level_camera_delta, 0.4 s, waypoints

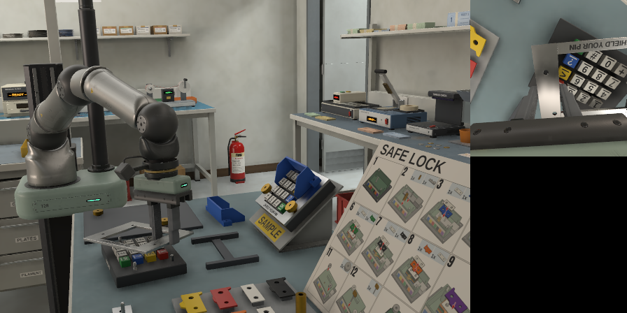R -148 355 913, 1 100 -7, -82 5 57, 34. Base. Camera 428, -1 21 98, 100 3 0

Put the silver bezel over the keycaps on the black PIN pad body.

R479501474499554493488 B500500500
